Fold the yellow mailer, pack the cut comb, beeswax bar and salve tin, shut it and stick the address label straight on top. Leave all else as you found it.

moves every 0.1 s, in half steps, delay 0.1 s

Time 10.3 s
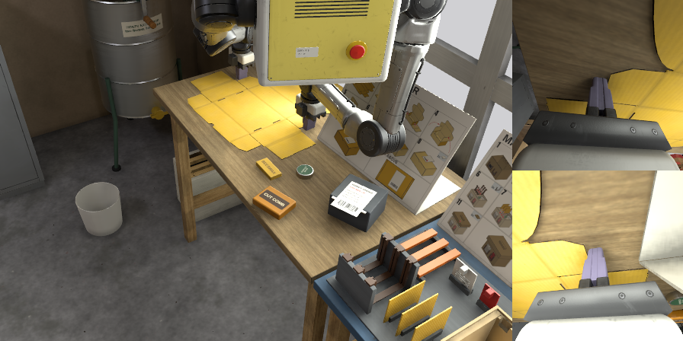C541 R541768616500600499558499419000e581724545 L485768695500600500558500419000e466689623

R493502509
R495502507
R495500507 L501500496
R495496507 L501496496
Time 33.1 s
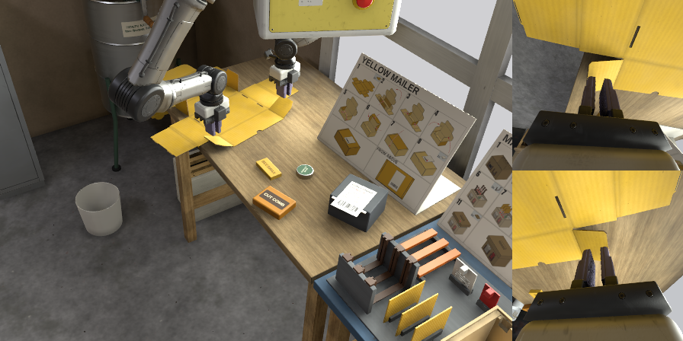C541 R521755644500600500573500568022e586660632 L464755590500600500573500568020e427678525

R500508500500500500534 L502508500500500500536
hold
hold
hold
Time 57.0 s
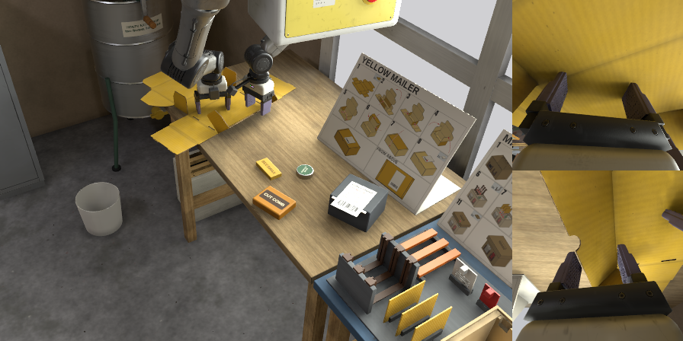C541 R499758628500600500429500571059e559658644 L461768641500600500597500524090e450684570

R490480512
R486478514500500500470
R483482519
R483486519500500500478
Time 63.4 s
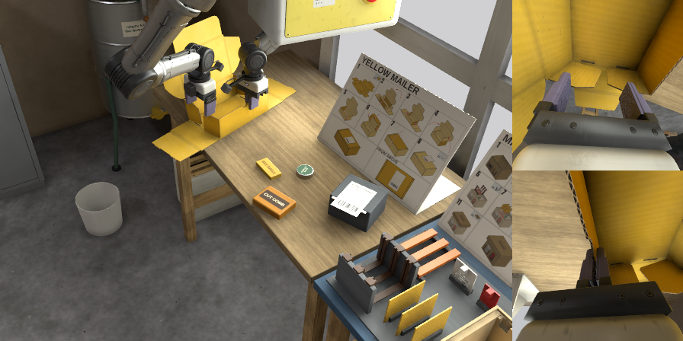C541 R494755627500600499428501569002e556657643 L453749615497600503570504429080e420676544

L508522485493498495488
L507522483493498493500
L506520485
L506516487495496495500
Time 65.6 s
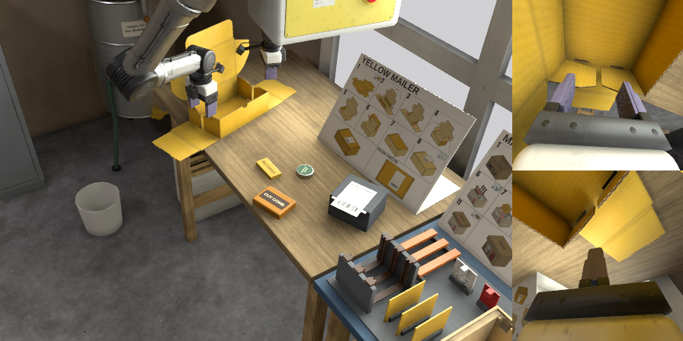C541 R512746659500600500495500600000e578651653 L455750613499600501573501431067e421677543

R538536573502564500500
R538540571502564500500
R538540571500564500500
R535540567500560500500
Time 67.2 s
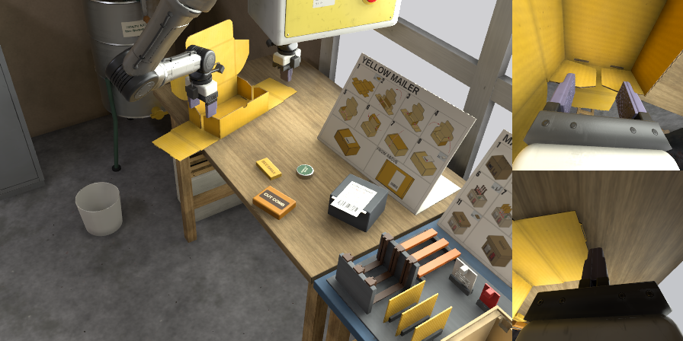C541 R525766685500600500569500572000e566664641 L455750613499600500573501431067e421677543

R501520496
R502512498
R501508496
R497504492
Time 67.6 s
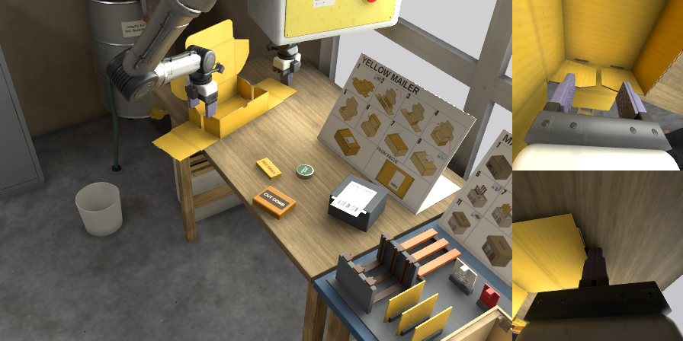C541 R525768685500600500570500572000e561666637 L455750613499600500573501431067e421677543

R494504489
R492504487
hold
R497502492
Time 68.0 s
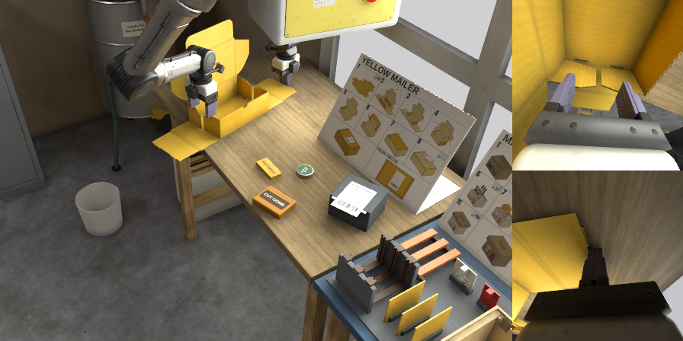C541 R524768684500600500569500572000e561666637 L455750613499600500573501431067e421677543

R499498492
R499492494
R497486494
R497482492e530482525
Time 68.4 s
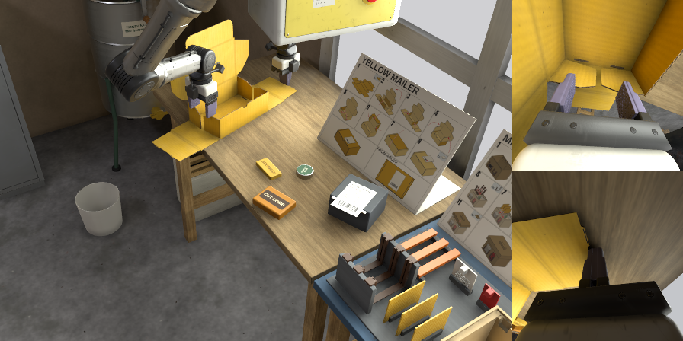C541 R524767684500600501569499572000e565665640 L455750613499600500573501431067e421677543

R496478490
R494474489
R492470487
R487470484
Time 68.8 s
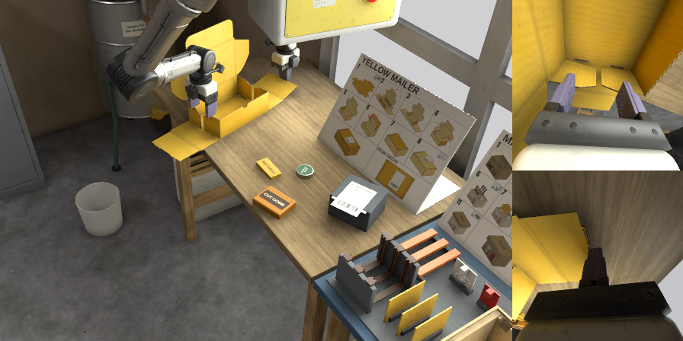C541 R524761683500600501569499572000e572660646 L455750613499600500573501431067e421677543

R485470480
R482472477
R479474473
R477478471
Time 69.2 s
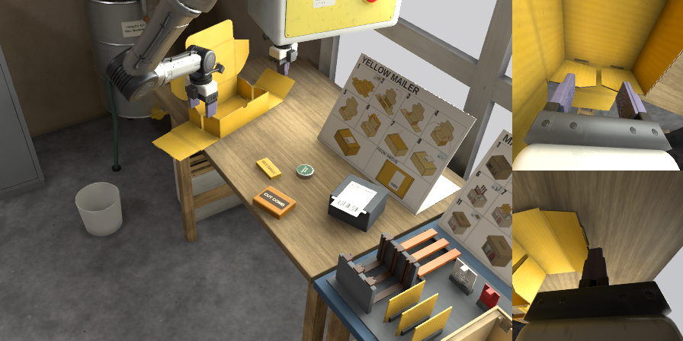C541 R521755681500600501569499572000e576657649 L455750613499600500573501431067e421677543

R477480471
R475484470
R485488482
R506494501
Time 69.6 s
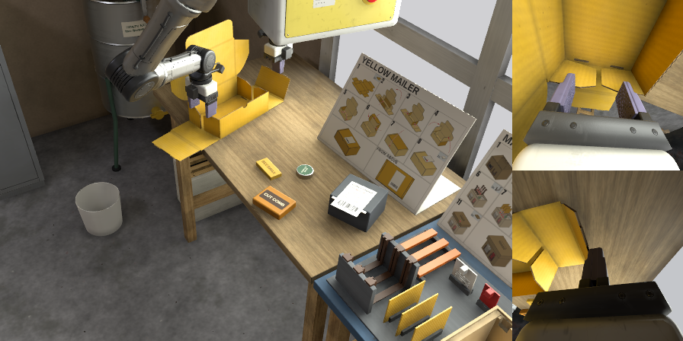C541 R516750676500600500569500572000e577655651 L455750613499600500573501431067e421677543

R526510524
R541536538e494512491
R540556534
R526564522
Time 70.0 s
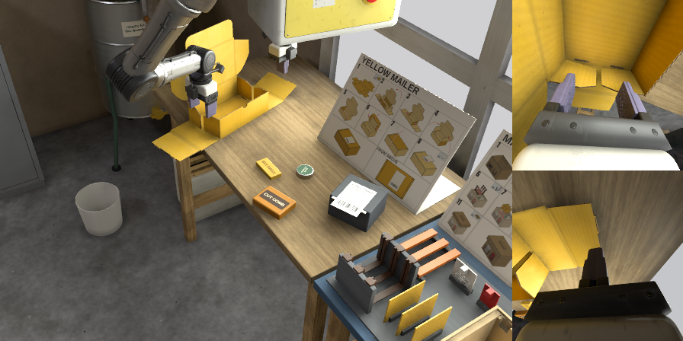C541 R523756683500600500569500572000e575658649 L455750613499600500573501431067e421677543

R513558508
R506542501
R504526499
hold
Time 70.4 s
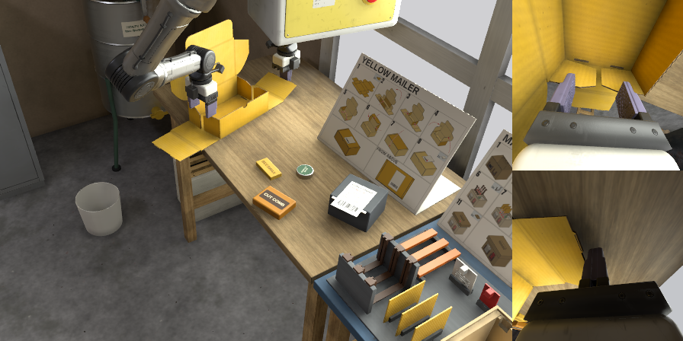C541 R525766684500600500570500572000e567664641 L455750613499600500573501431067e421677543

hold
hold
hold
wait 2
R503502495
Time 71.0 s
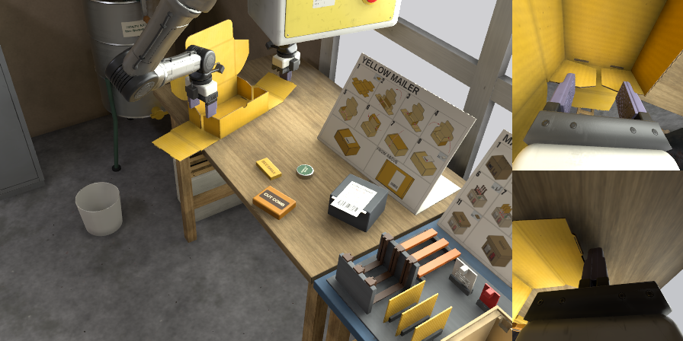C541 R524766684500600500569500572000e566664641 L455750613499600500573501431067e421677543

hold
hold
hold
R492484491
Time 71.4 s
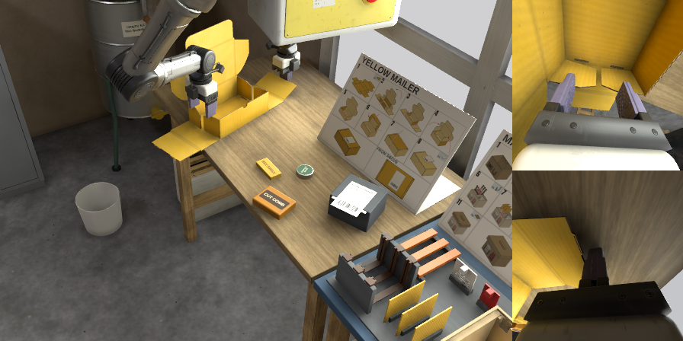C541 R525766684500600500569500572000e567664641 L455750613499600500573501431067e421677543

R483466484500498500500
R478454479
R475448474500500500515e532464533
R477448471e525464532
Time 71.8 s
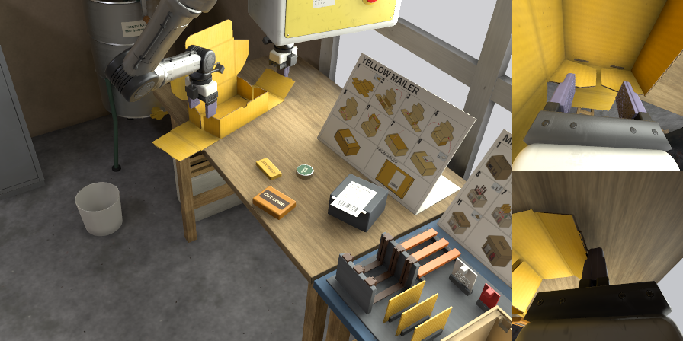C541 R520757680500600501569499573000e574658648 L455750613499600500573501432067e421677543

R477450473498500500530
R475454472494500503500
R473456470493500507539
R468460465489500510500
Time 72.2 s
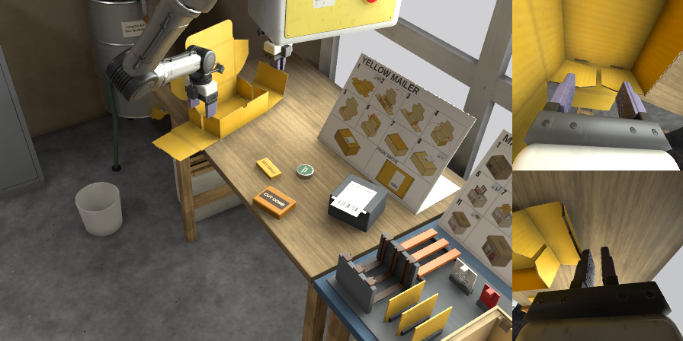C541 R515747675498600499569502573019e577653652 L455750613499600500573501432067e421677543

R463462459488500512536
R458472452484500515500
R456486450482502515533
R458502452482502517500e488514490
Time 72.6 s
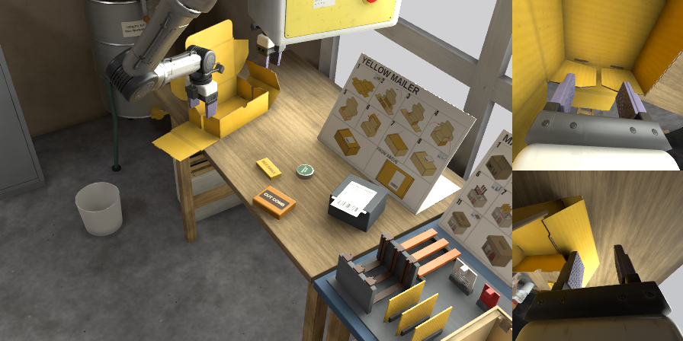C541 R506740665488598487568518571059e579652653 L455750613499600500573501432067e421677543

R458514454481500519509
R458526454481500517500
R458532452482500515500
R465534457488500514500
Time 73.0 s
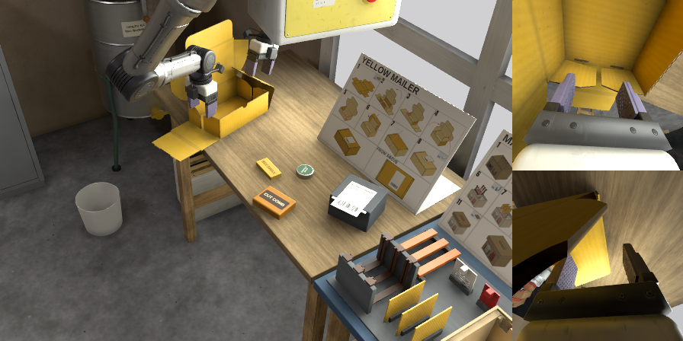C541 R497743656476594475565534568074e577656649 L455750613499600500573501432067e421677543

R475532468491500509489
R482528475498500502500
R487522482503500495494
R492520489509500491500
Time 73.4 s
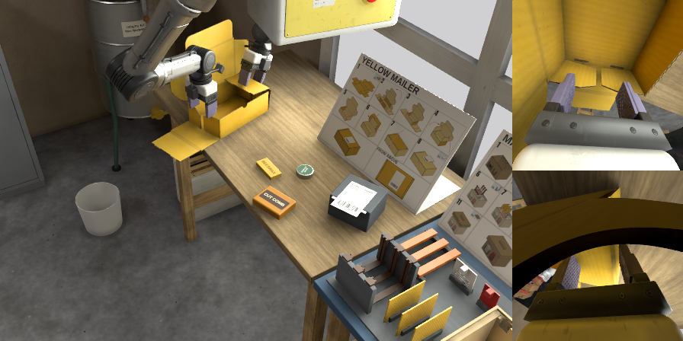C541 R491750650472592471563540566058e570663643 L455750613499600500573501432067e421677543

R499522494512500488500
R501522496516500485500
R504524499518500483495
R504524499518500483500
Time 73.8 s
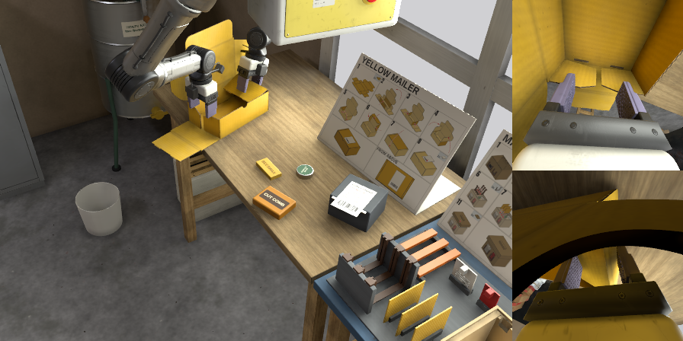C541 R491754649482597481567526570053e564663642 L455750613499600500573501431067e421677543

R504526499518500483494
R504526501516500483500e464498490
R504526499516500483494
R506524501516500485500
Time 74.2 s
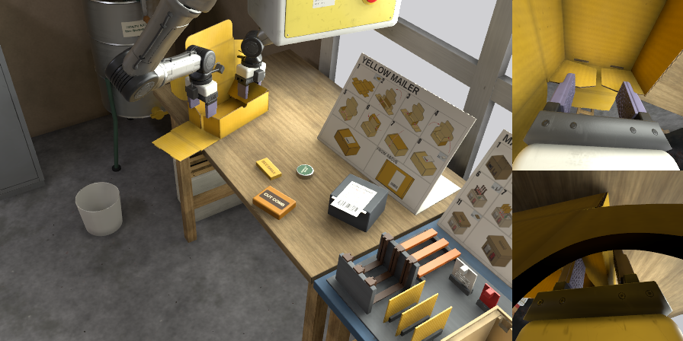C541 R491759650494600494569509572041e557663639 L455750613499600500573501431067e421677543

R506522497512500488490
R508514501507500493500
R506506499502500498490
R509500503500500500489
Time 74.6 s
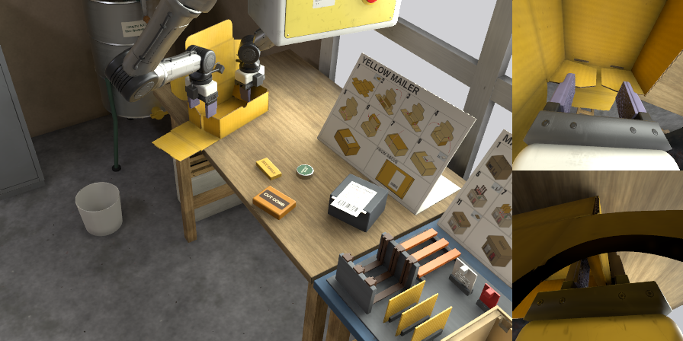C541 R493762651500600500569499573026e554663637 L455750613499600500573501431067e421677543

R507498503498500500490
R509496505500502500490
R509494505500502500490
R509496505500500500491
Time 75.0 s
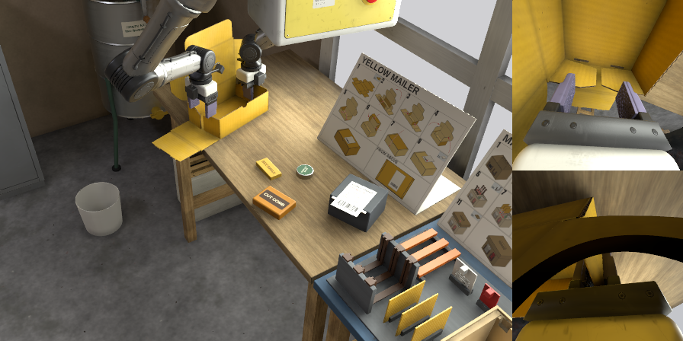C541 R494761652500600500569500572013e556663639 L455750612499600500573501431067e421677543

R507496503500500500493
R504496501500500500494
R504496501500500500495
R502498500500500500495
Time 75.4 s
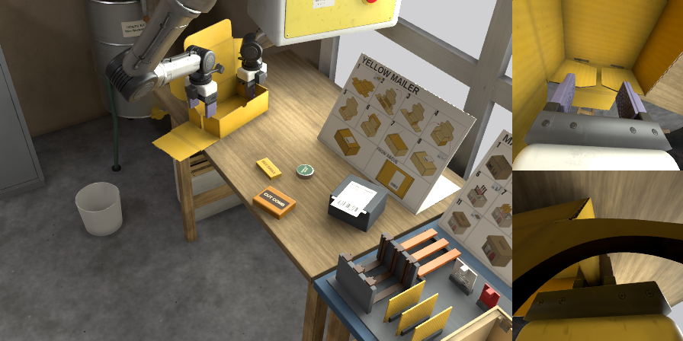C541 R494761653500600501569499573009e556663639 L455750612499600500573501431067e421677543

R502498500498500502495
hold
hold
hold
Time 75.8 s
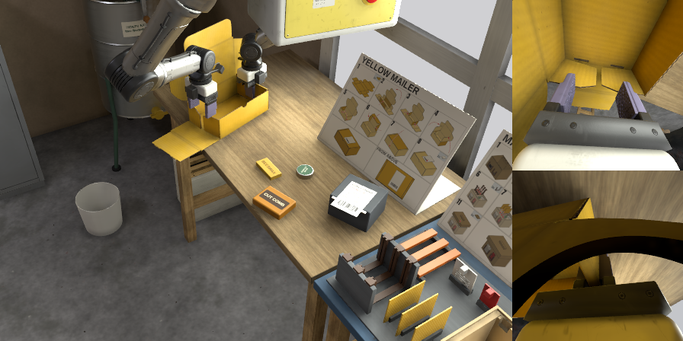C541 R494761653501600501569498572008e556663639 L455750612499600500573501431067e421677543

R502498500
R502500500
R502506500
R502514500 L505514495
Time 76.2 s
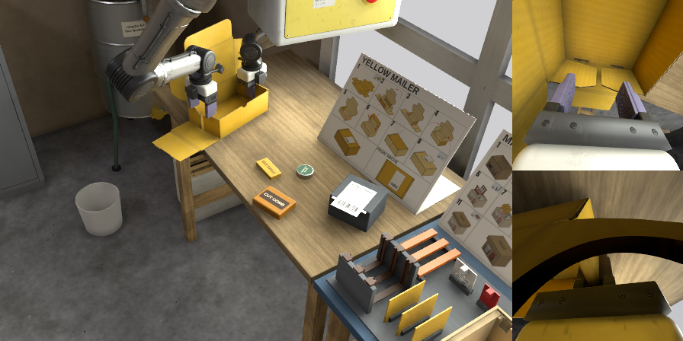C541 R494761653501600501569499573008e556663638 L455750613499600500573501431067e421677543

R502516500
R502516498
R502522498
R502526498
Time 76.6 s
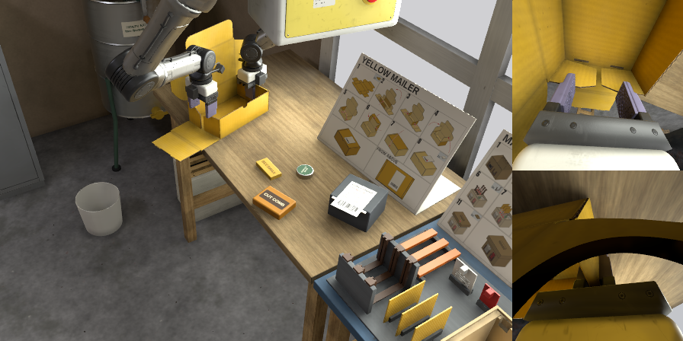C541 R494762653500600500569500573008e555663638 L455750613499600500573501431067e421677543

R502530498
R504532497
R503532495
R505532495500502500500
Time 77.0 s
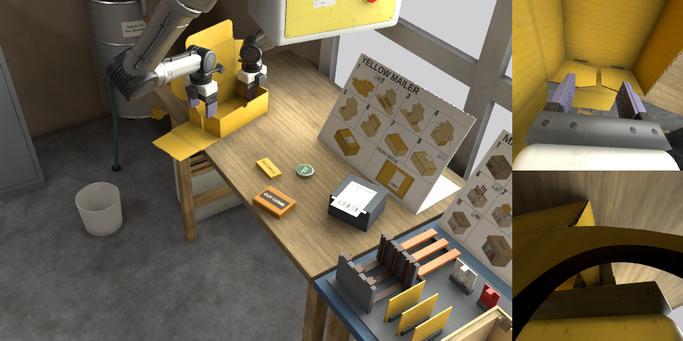C541 R494763653500600500569500573009e554664636 L455750613499600500573501431067e421677543

R505532495
R505532493500502500519
hold
hold
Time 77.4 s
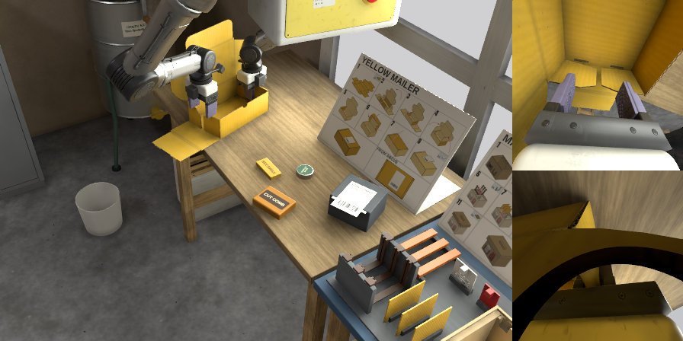C541 R494763653500600500569500573008e554664636 L455750613499600500573501431067e421677543

hold
hold
hold
hold
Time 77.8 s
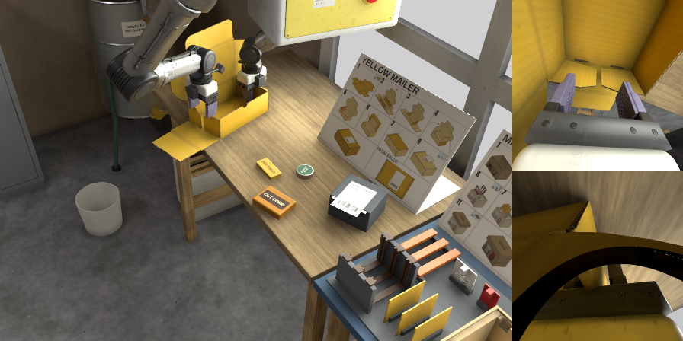C541 R494764653500600500569500573028e554665635 L455750613499600500573501431067e421677543

hold
R505518495 L496484486500492498492
R503514495500500500500 L486460476500482498460
R503514495500500500497 L463470459500460500460
L446496444500438500460
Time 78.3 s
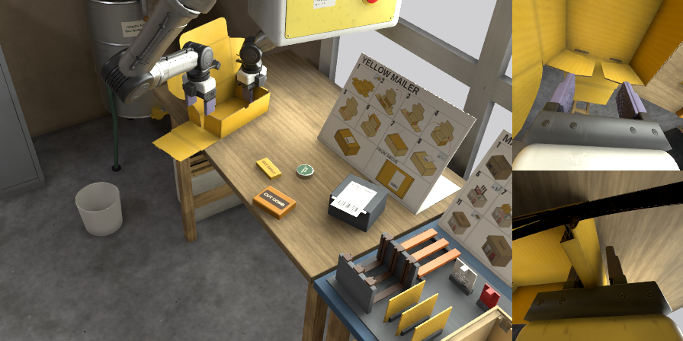C541 R494764653499600500569501573028e554665636 L451744608500600500583500444060e417675537

L443514434498430500460
L446520440500428500460
L451526447500428500460
L453530449500430500467
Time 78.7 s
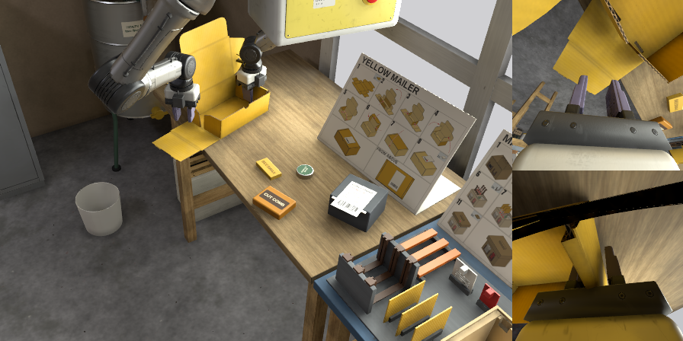C541 R494764653499600499569501573025e554665636 L440748595500600500600500495024e416673522

L456532452500430500500
L458534454500428500500
L458534456500428500500
L460534456498432502500
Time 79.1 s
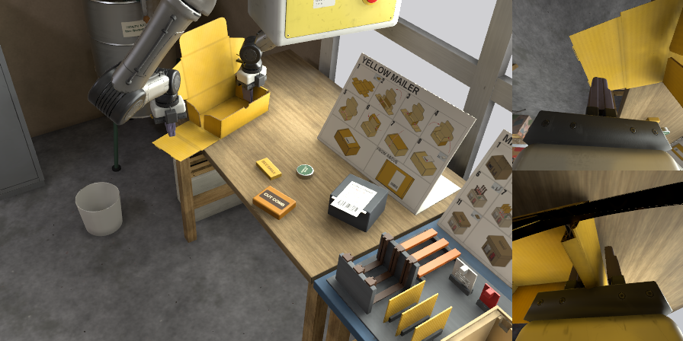C541 R494764653499600499569501573025e554665636 L430755585501600500588500548000e419673512

L468540463498444502500
L477544473500460500500
L488530486500478500500
hold
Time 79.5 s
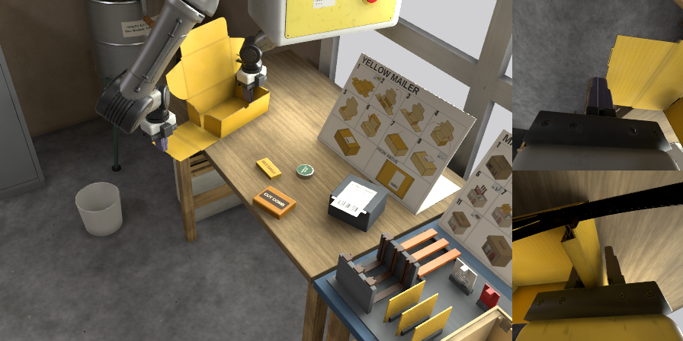C541 R494764653499600499569501573025e554665636 L425763579500600499568500573000e423676509

hold
hold
L502462500500500500540
L502424500500502500540
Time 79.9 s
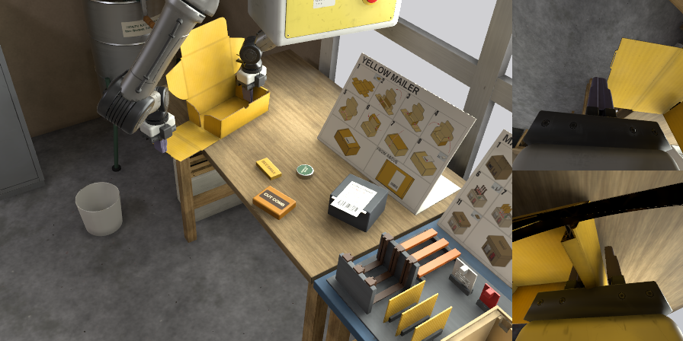C541 R494764653499600499569501573025e554665636 L425760579500600499568500573000e422675508

L500410500500506500540e460460480
L507418507500512500540e462464492
L522444523500532500540
L539474538500554500540
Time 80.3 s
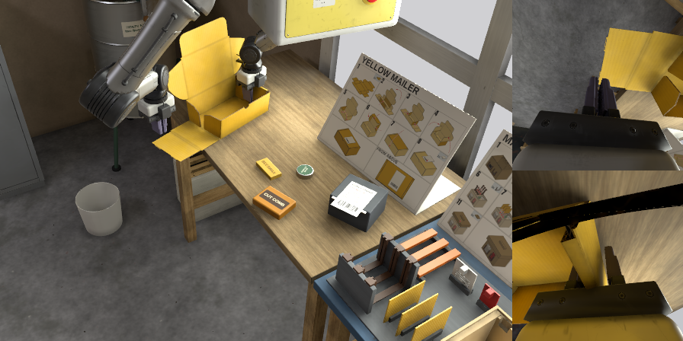C541 R494764653499600499569501573025e554665635 L426744581500600500574500568009e416669505

L546492545500566500540
L546498545500568498540
L544502546498566498540
L544502546500564500540
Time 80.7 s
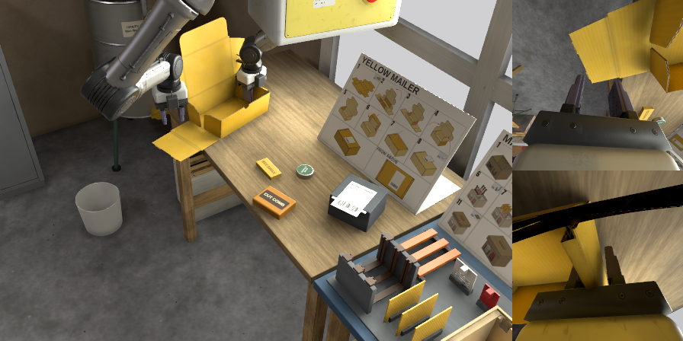C541 R494764653499600499569501573025e554665635 L437742592500600500598500519050e414671518

L546502545500564500540
L543502544500566500533
L546500545500566500500
L544502546500564500500
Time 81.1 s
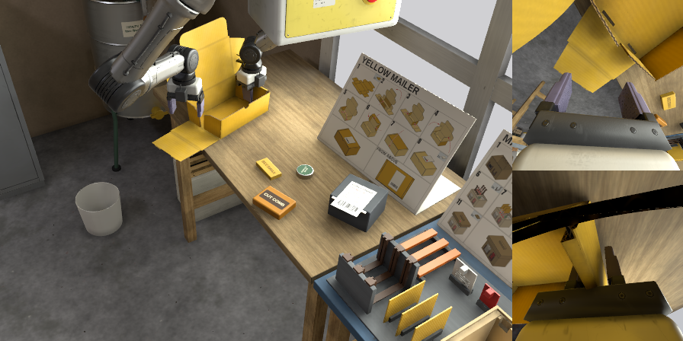C541 R494764653499600499569501573025e554665635 L446742602499600500595500470086e416674530

R504510497 L544504546500564500500
R502506498502498500500 L541510542500560500500
R502506500 L528522526500540500500
R502506498 L512534510500518500500
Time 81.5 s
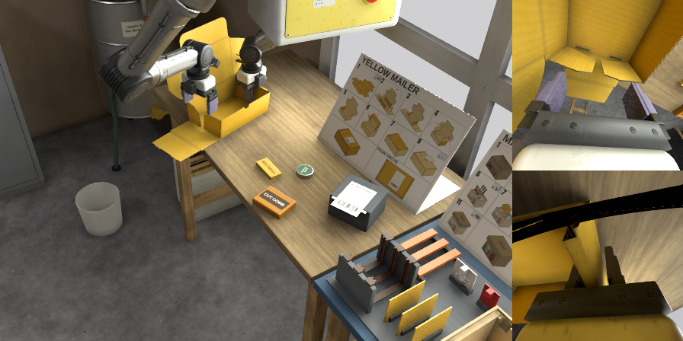C541 R494764653499600500568501573025e554665636 L455745611499600500575501434092e419676541

L502530502
L500518502500500500493
L500510498500500500500
L500510498500500500482
